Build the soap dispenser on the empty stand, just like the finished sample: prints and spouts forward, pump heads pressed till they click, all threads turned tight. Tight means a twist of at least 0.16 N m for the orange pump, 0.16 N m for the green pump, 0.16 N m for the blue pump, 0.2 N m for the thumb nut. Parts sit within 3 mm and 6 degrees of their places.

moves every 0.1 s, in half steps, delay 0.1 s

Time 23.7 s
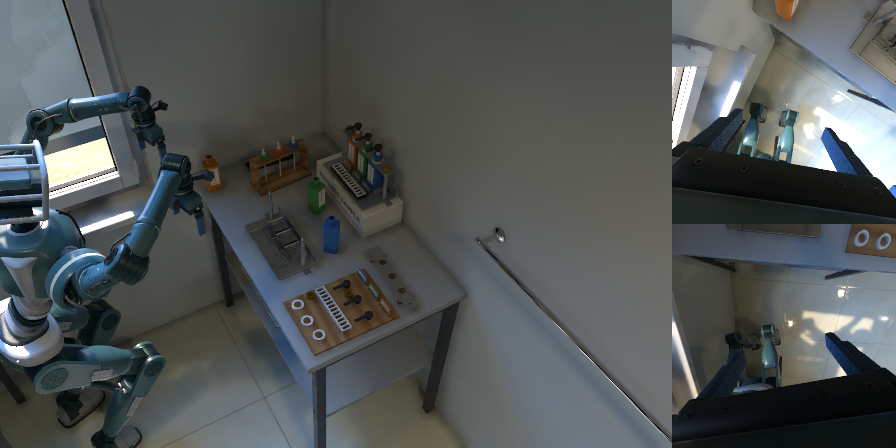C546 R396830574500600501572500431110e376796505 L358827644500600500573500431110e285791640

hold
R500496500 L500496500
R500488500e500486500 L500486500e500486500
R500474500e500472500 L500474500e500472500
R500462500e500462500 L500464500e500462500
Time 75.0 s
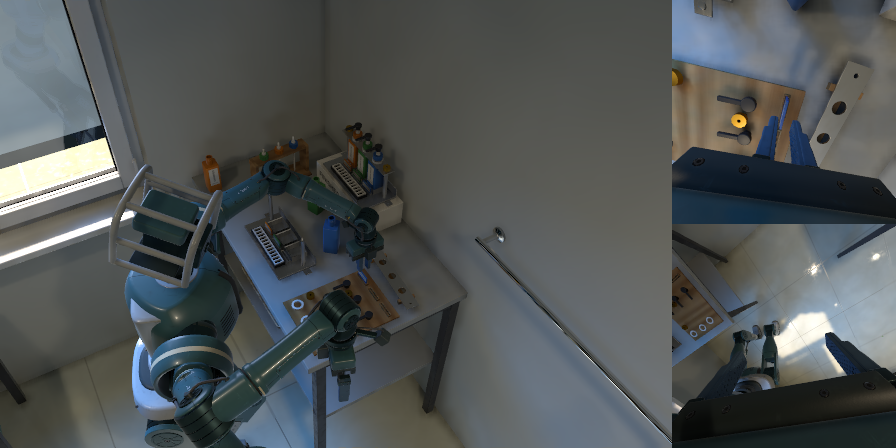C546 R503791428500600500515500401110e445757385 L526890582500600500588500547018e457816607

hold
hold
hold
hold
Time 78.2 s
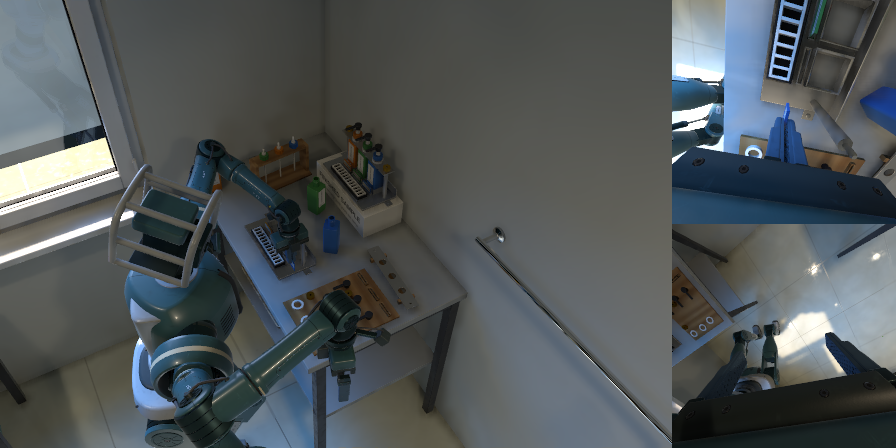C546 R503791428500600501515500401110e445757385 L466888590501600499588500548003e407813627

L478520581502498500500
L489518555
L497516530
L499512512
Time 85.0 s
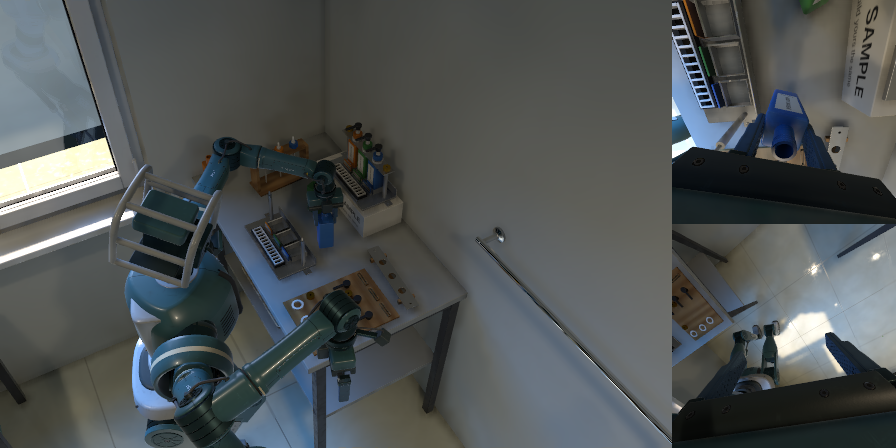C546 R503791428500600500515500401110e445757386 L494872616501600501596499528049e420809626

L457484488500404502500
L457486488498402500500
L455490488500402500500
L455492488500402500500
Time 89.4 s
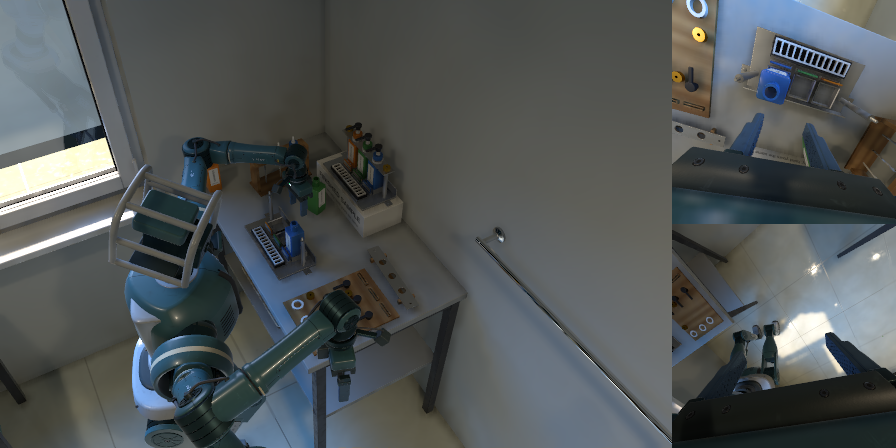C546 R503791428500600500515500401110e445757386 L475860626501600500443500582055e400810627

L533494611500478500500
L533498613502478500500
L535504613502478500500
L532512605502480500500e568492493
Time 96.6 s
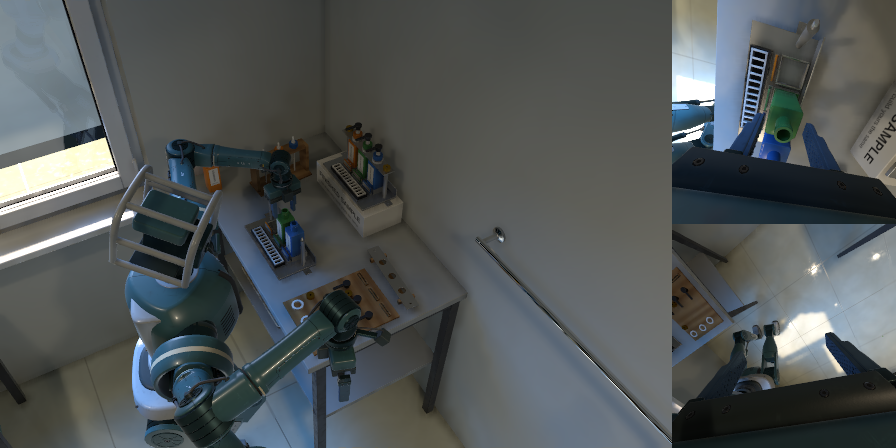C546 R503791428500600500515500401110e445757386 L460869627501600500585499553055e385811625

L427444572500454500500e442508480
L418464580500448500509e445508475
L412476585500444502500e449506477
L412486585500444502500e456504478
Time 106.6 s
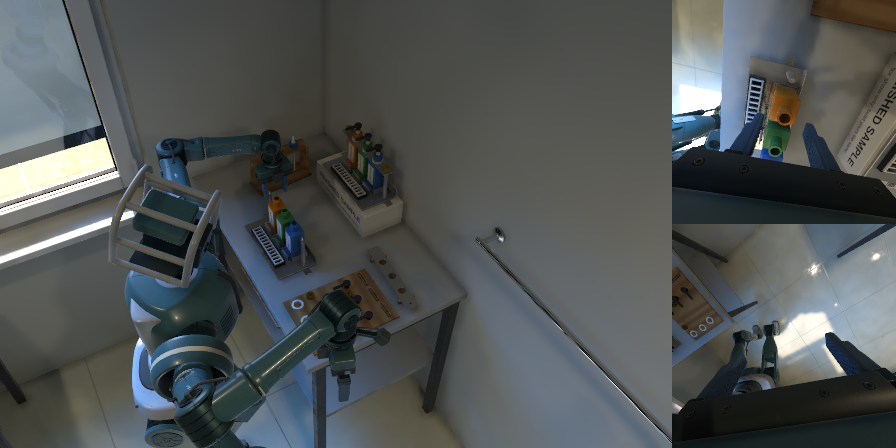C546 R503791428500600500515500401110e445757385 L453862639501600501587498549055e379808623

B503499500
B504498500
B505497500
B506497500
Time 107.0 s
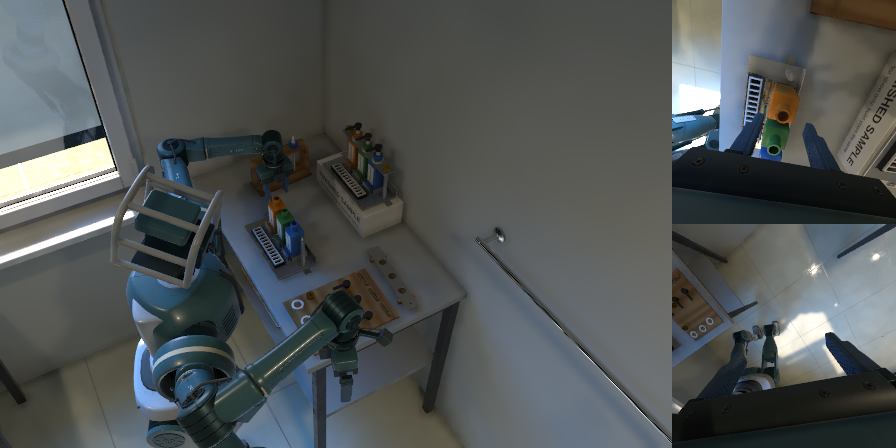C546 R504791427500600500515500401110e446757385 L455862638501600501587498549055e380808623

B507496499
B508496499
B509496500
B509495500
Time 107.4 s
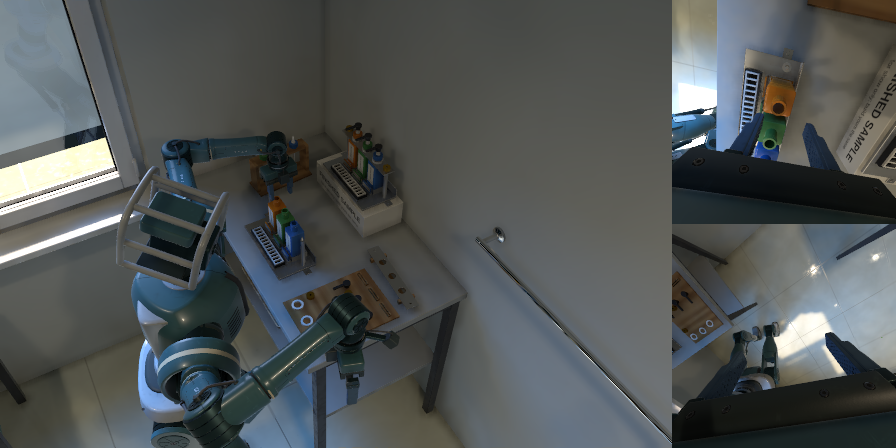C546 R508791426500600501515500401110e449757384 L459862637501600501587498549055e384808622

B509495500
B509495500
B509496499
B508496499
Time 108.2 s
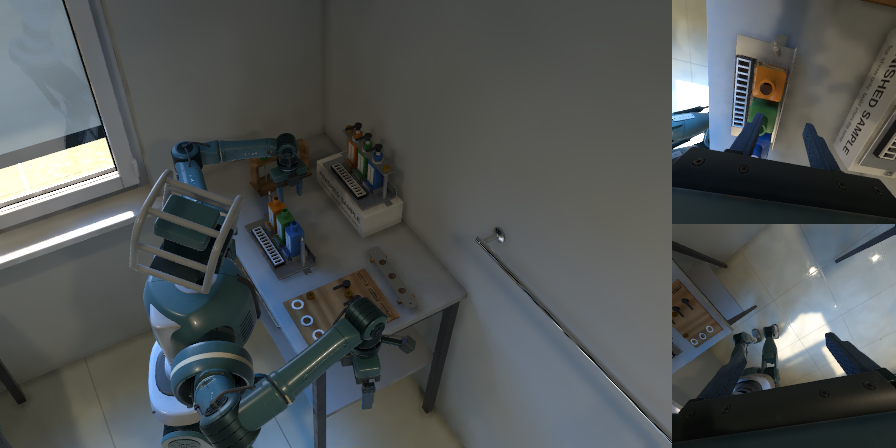C546 R515791423500600500515500401110e456757381 L466862635501600501587499549055e391808619

hold
hold
hold
L500500500
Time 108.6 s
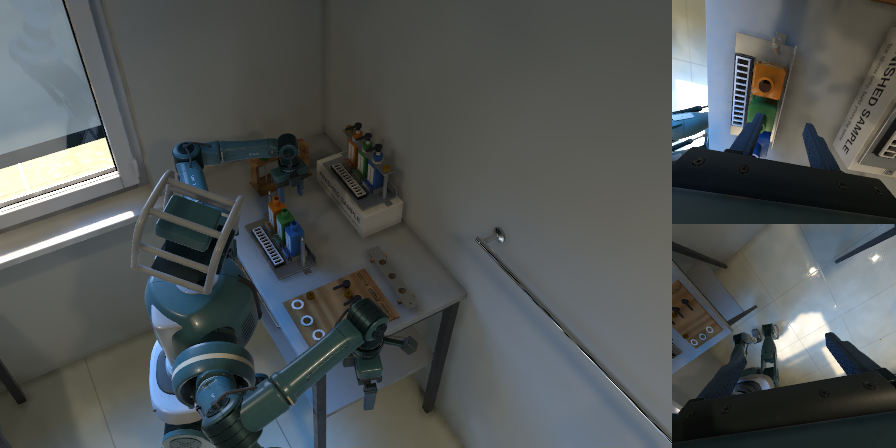C546 R515791423500600500515500401110e457757381 L467862634501600501587498549055e392808619

hold
hold
hold
hold
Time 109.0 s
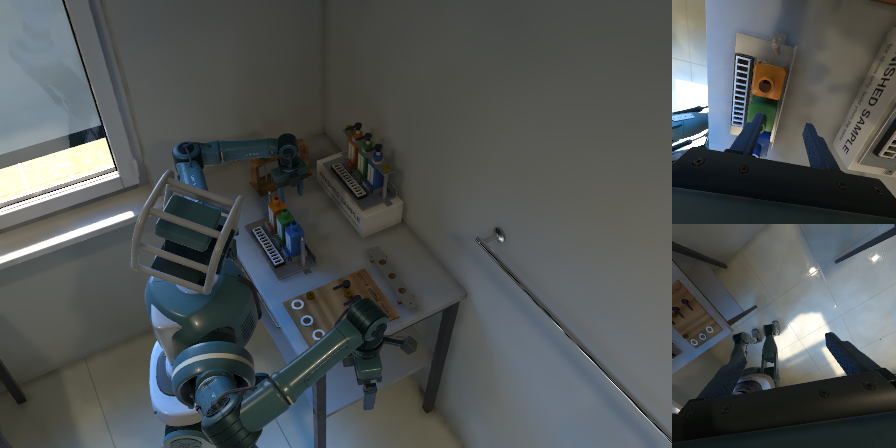C546 R515791423500600500515500401110e457757381 L467862634501600501587498549055e392808619

hold
hold
hold
hold
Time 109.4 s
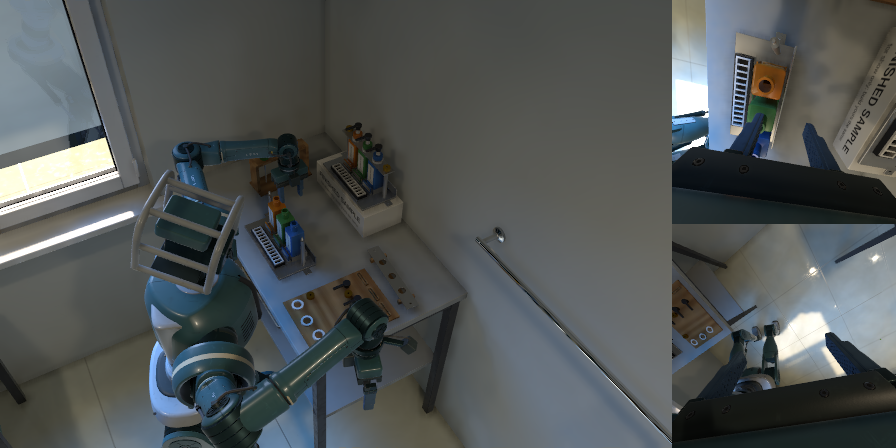C546 R515791423500600500515500401110e457757381 L467862634501600501587498549055e392808619

hold
hold
hold
hold
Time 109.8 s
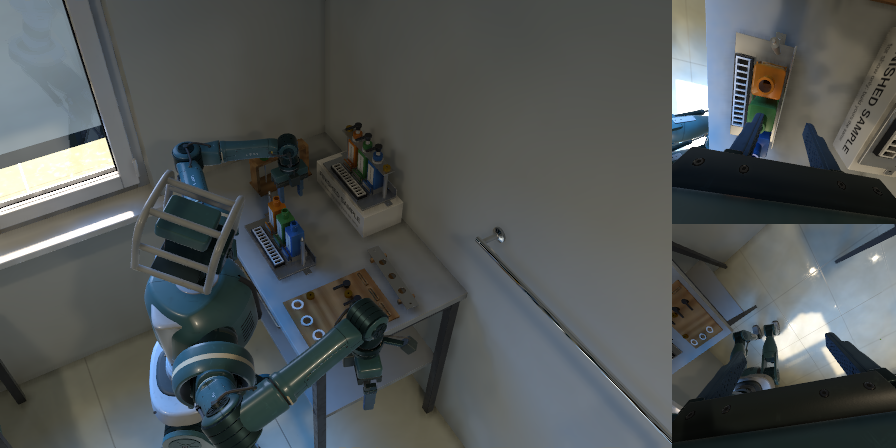C546 R515791423500600500515500401110e457757381 L467862634501600501587498549055e392808619

hold
hold
hold
hold
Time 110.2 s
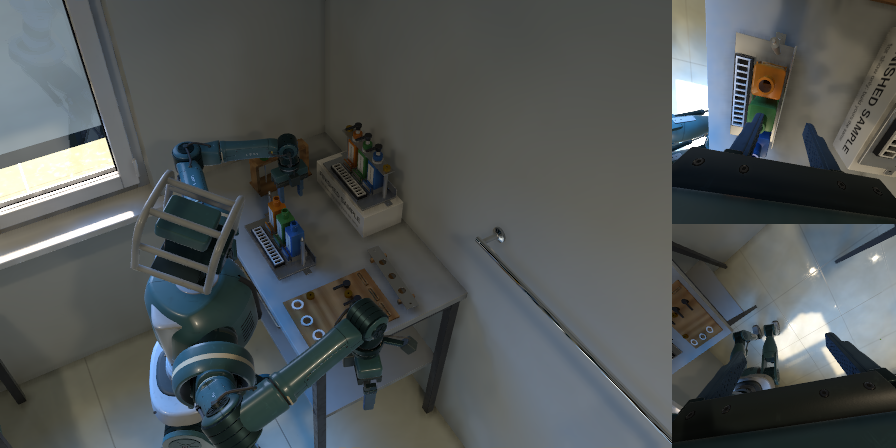C546 R515791423500600500515500401110e457757381 L467862634501600501587498549055e392808619

hold
hold
L521494488500500500503
L544492474
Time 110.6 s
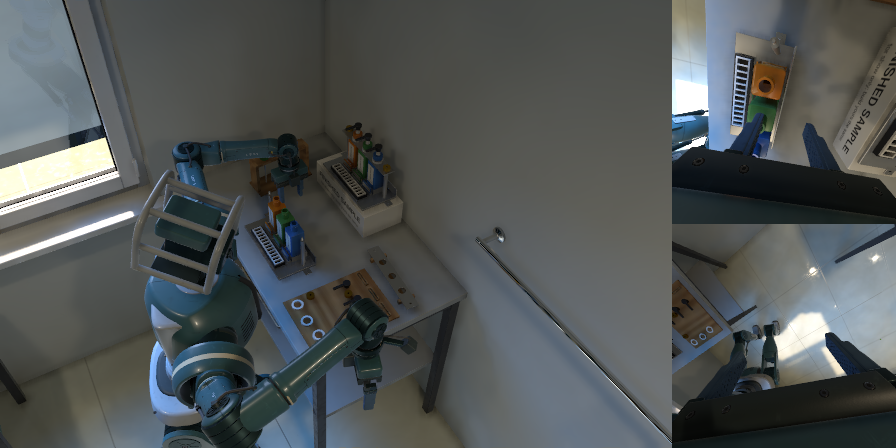C546 R515791423500600500515500401110e457757381 L468862633502600501587498549058e394808619

L568502457500502500500
L587514447500504500500
L595524442
L595528442500502500500
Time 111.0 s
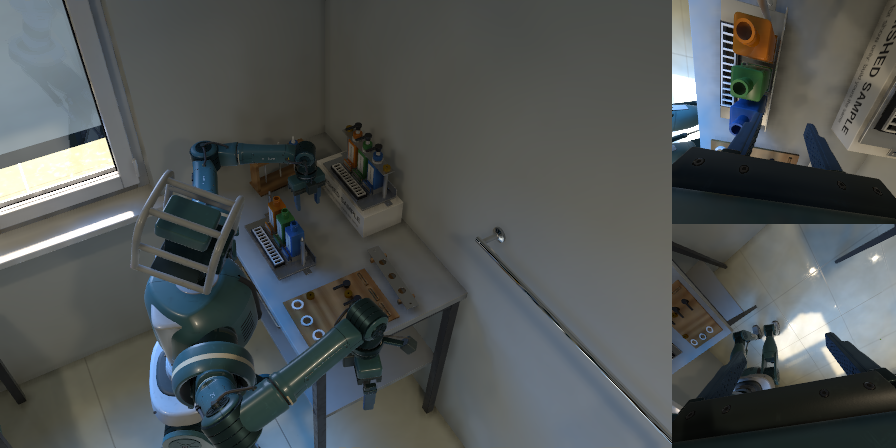C546 R515791423500600500515500401110e457757381 L483863624501600501588499547058e405810622

L595530442500502500500
L595532444500504500500
L595536442
L593536445500502498500e597514480
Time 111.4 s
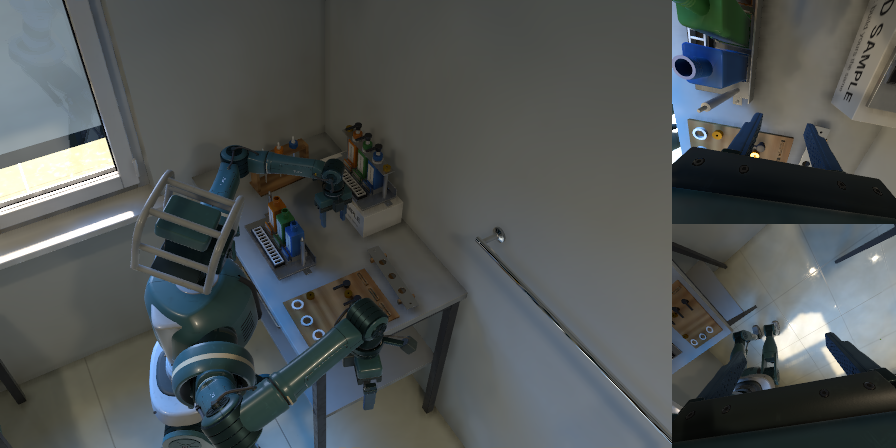C546 R515791423500600500515500401110e457757381 L506871610500600501589499546058e432815622

L591536443500502498500
L591536445500502498500
L591542445500504500500
L591544445
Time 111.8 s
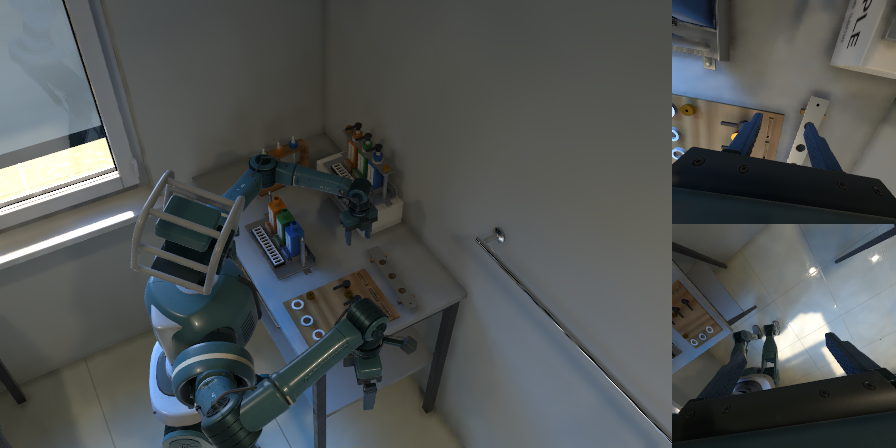C546 R515791423501600500515500401110e457757381 L526879598500600500590500544058e453819614

L591544445500502498500
L587546449500502498500
L572544457
L557540466502502498500
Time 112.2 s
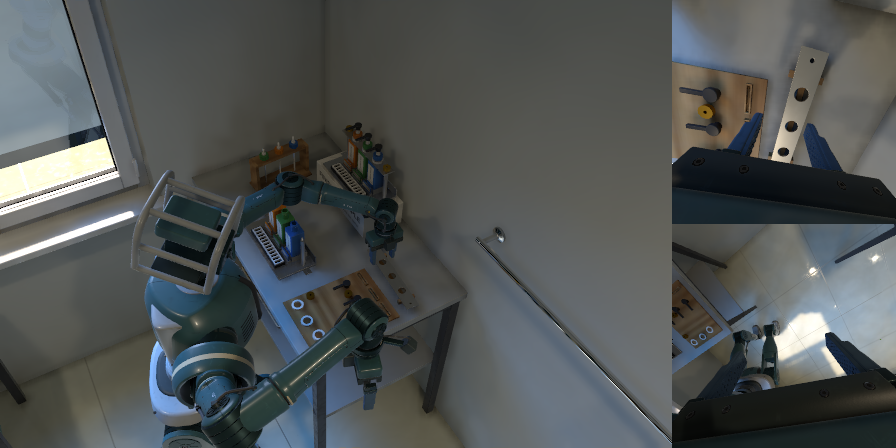C546 R515791423500600500515500401110e457757381 L545889587500600500590500543058e471825600

L536532480
L517524492500502498500
L506516499
L502508500
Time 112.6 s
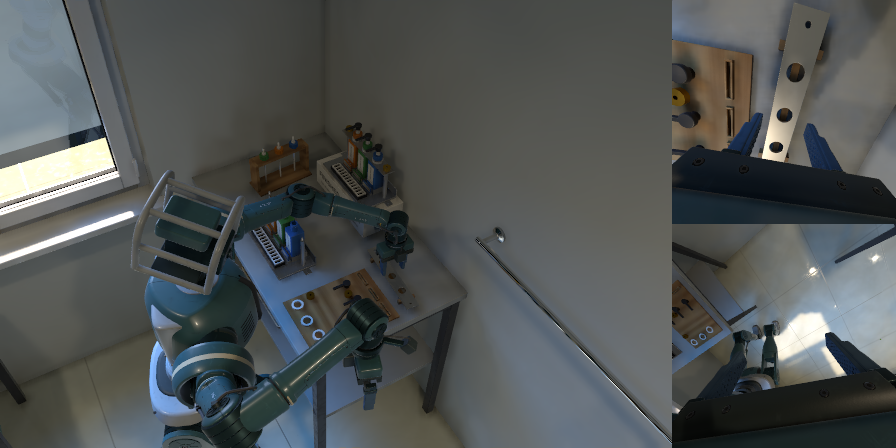C546 R515791423500600500515500401110e457757381 L550895584501600500591499542058e476827594

L500504500
hold
L500500502
hold
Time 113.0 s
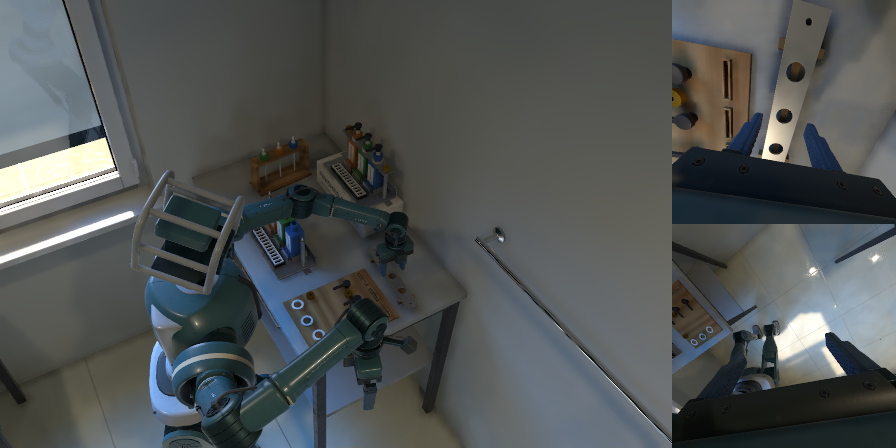C546 R515791423500600500515500401110e457757381 L550895584501600500591499542058e476828594

hold
hold
L500518500
L500538502500500502500
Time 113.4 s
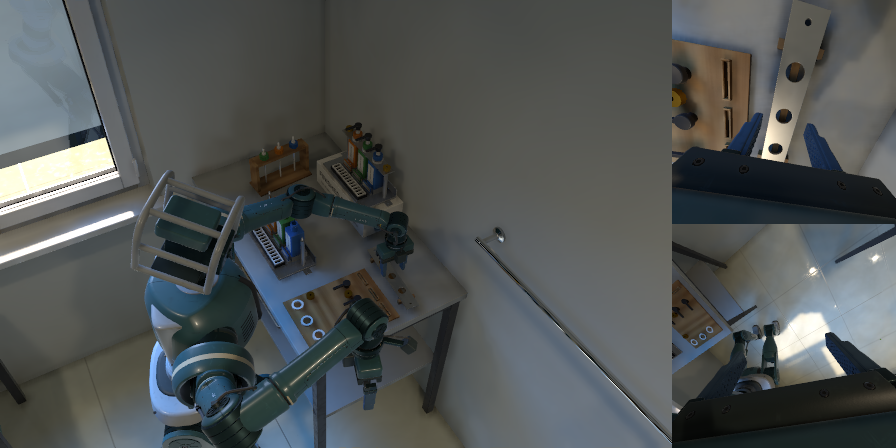C546 R515791423500600500515500401110e457757381 L550896584501600500591499542058e476828594

L500540502
L500528500
L500512500
hold
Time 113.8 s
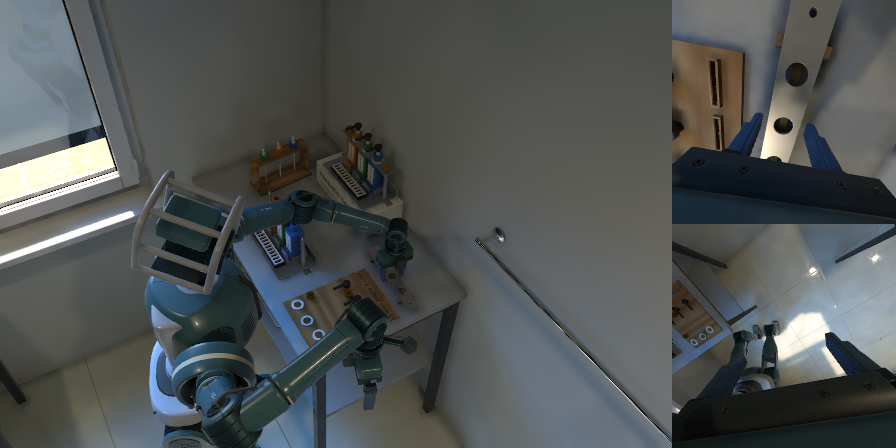C546 R515791423500600500515500401110e457757381 L550903584500600500591500542058e477831591

hold
L500500500500500500478
hold
hold
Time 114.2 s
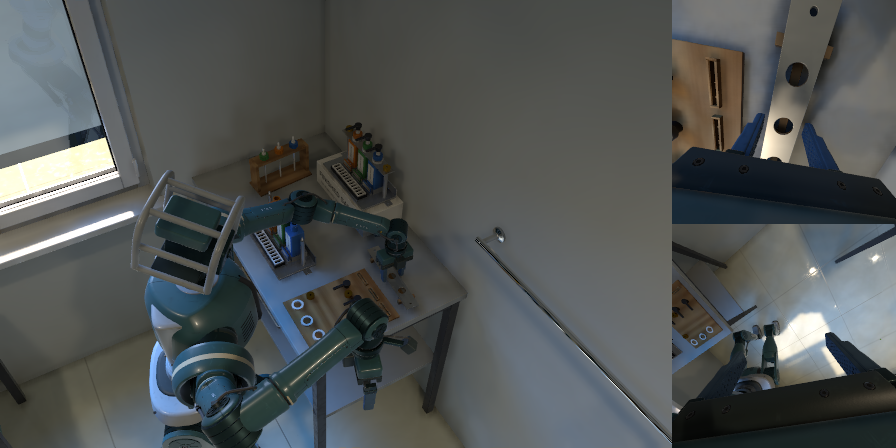C546 R515791423500600500515500401110e457757381 L550903584500600500591500542049e477831591

hold
hold
L500500500500500500492
hold
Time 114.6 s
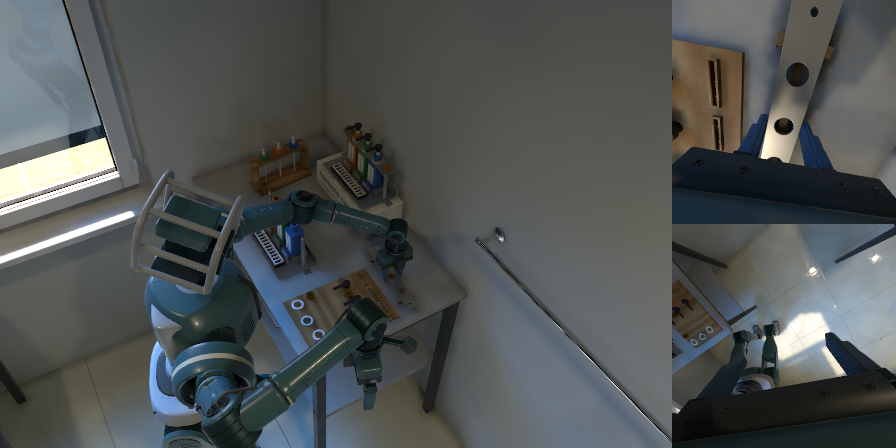C546 R515791423500600500515500401110e457757381 L550903584500600500591500542044e477831591

hold
L490476505
L477450510500498498500
L450430523502498496500
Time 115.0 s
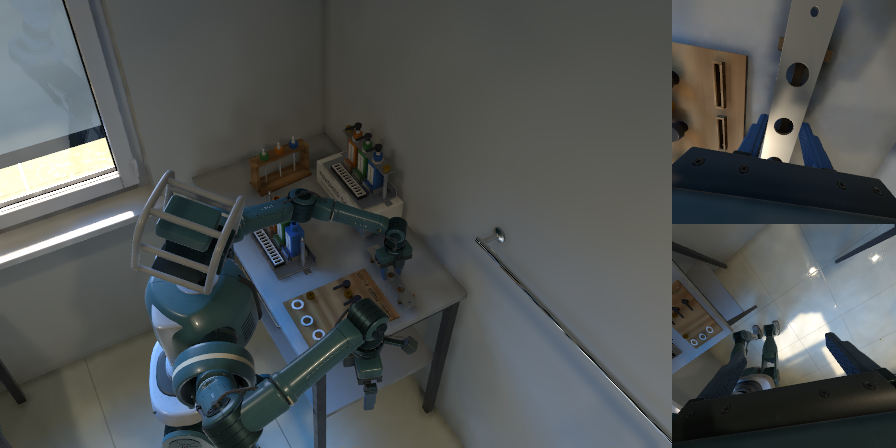C546 R516791423500600500515500401110e457757381 L549900585500600500591500542044e476830593

L425426534502498496500
L410430541502498496500
L404436544502498496500
L402442544502498496500
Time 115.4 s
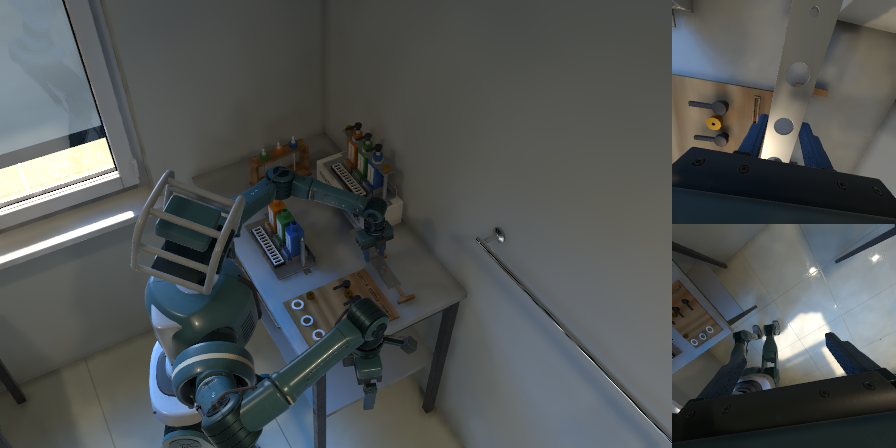C546 R515791423500600501515500401110e457757381 L529884594505600502590494543044e455821613

L400444546501498494500
L398446546501496494500
L398450546504496496500
L398452546504498496500
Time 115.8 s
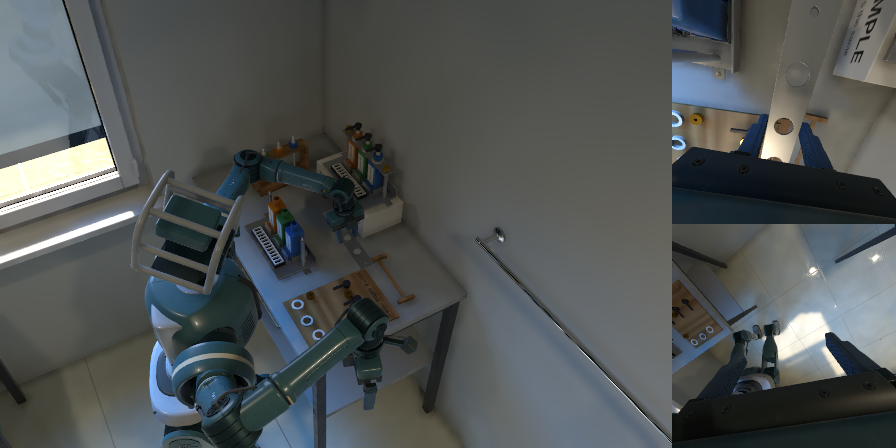C546 R515791423500600501515500401110e457757381 L510874602509599504589490545044e436817621

L398454546504498496500
L396458548501498494500
L394462549501498494500
L392466549503496494500
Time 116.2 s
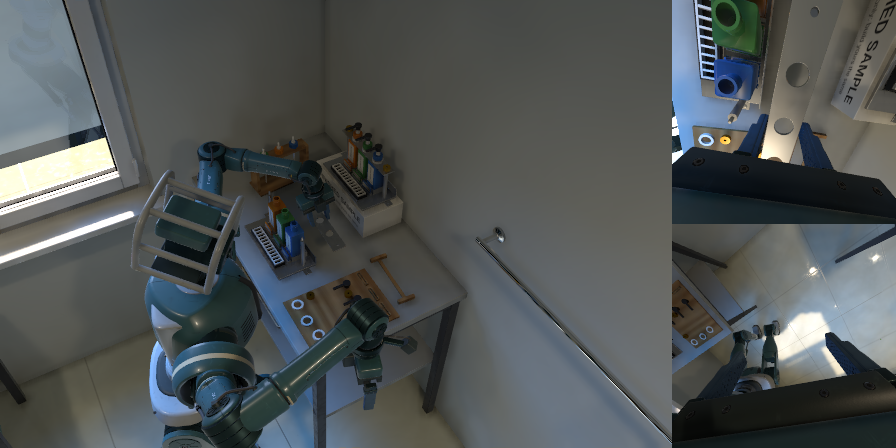C546 R515791423500600501515500401110e457757381 L488865612514599506588485546044e410811623

L394472549504496496500e378484464
L406488543504498496500e395492458
L421502536504498496500e415492458
L448514523e447496471
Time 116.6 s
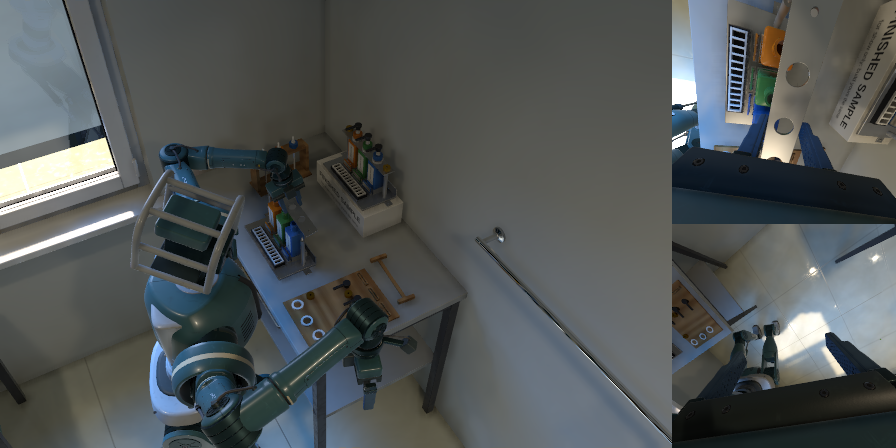C546 R515791423500600500515500401110e457757381 L464861623518598510586479547044e379806613

L475516511
L494514503
L500510500
L500504500
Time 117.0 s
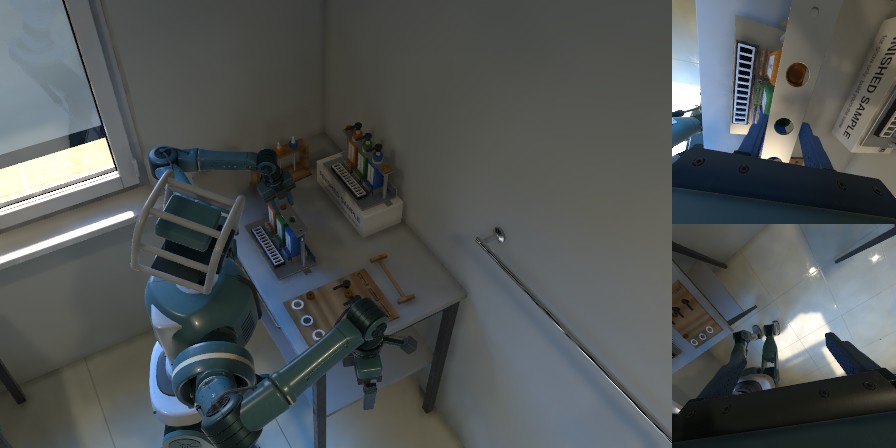C546 R515791423500600500515500401110e457757381 L461864624518598510586479547044e376806611

hold
hold
L500498500
hold
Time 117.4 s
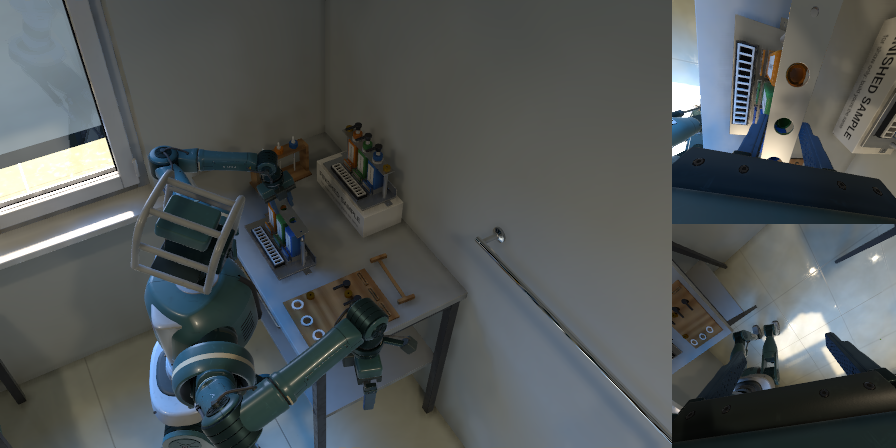C546 R515791423500600500515500401110e457757381 L461865624518598510585479548044e376806611

hold
L500504500
L500508500
L502508500500500498500
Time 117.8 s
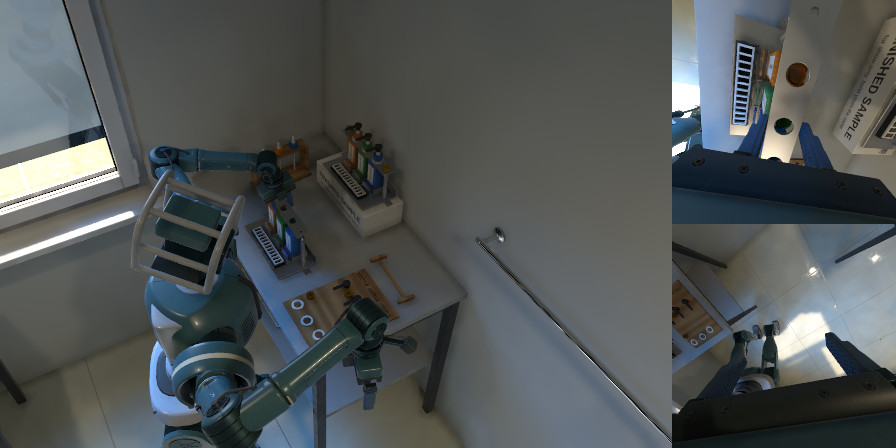C546 R515791423500600500515500401110e457757381 L461866624518598510585479548044e377806611

L502506500
L502504502
L504502504
L504502504
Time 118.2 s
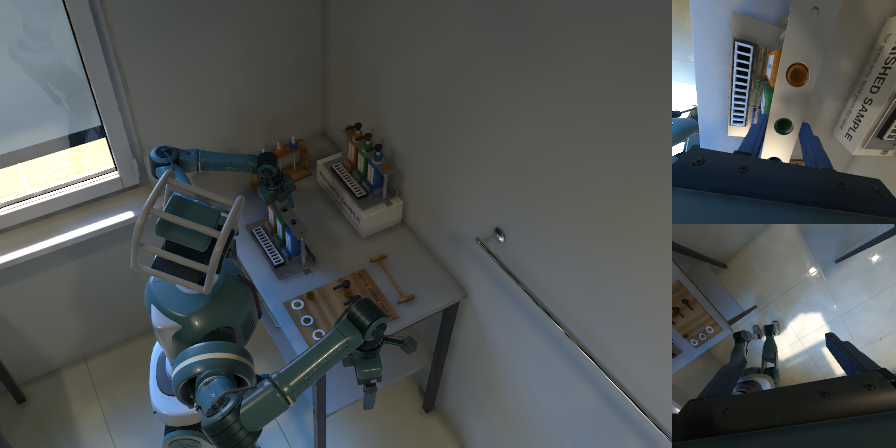C546 R515791423500600500515500401110e457757381 L462867625519598510585479548044e377806612

L504502502500500502500
L502504500497500506500
L500504498495500511500
L498504498491500515500
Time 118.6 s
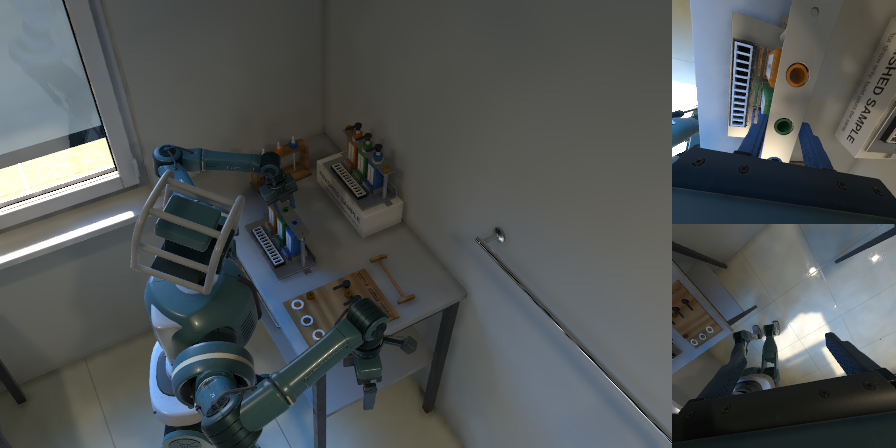C546 R515791423500600500515500401110e457757381 L462868625516598508586482548044e379806613

L498506498490500519500
L498506500490500517500
L500506498491500515500
L500506498
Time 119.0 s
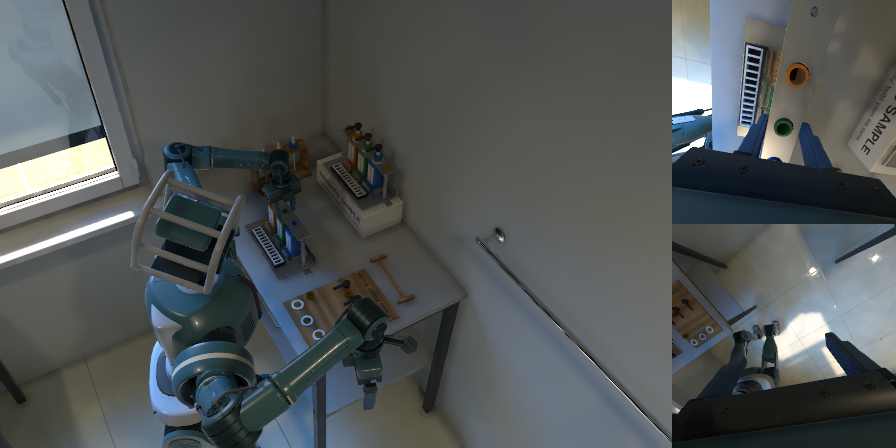C546 R516791423500600500515500401110e457757381 L462870625503600501587497549044e385806616

L500506500
L498504502
L500506500
L500512500
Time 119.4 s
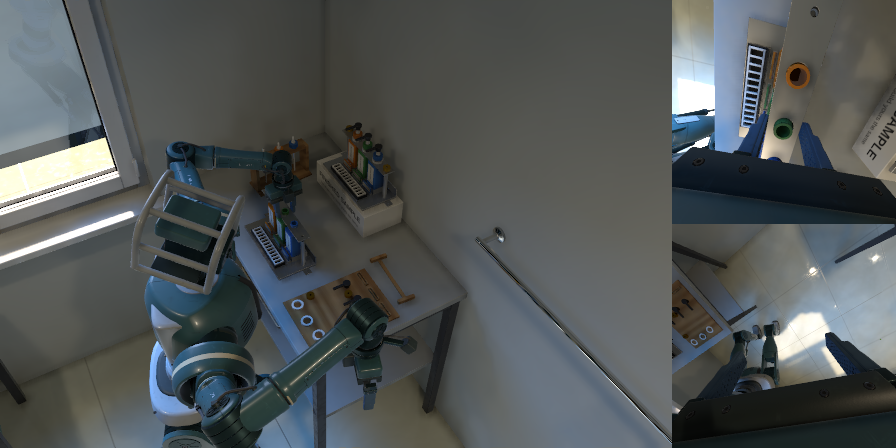C546 R515791423500600500515500401110e457757381 L462872625501600500587499549044e387807617

L500516500
L500510500
hold
hold
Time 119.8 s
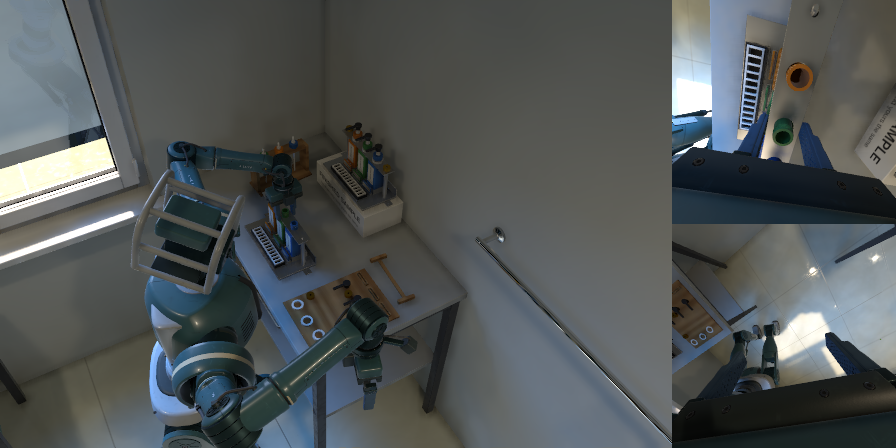C546 R515791423500600500515500401110e457757381 L462874625501600500587499549044e388807617

L500500500500500500510
L500500500500500500506
hold
hold
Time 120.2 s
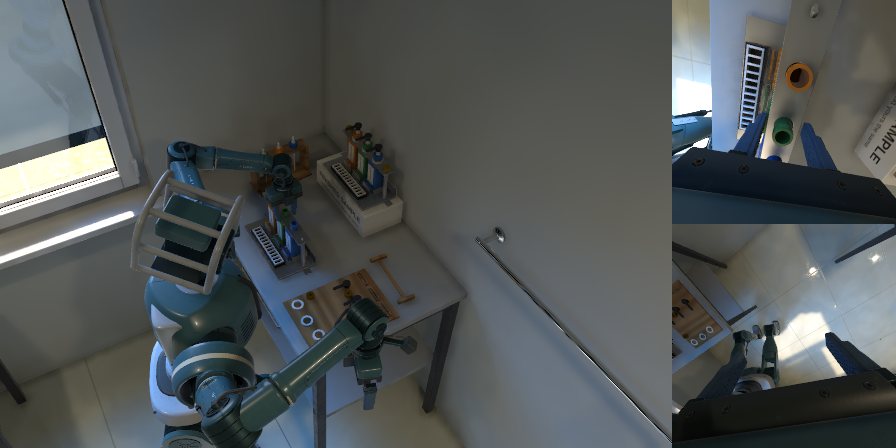C546 R515791423500600500515500401110e457757381 L462874625501600500587499549050e388806617

L500496500
L500476500
L500454500
L500444500
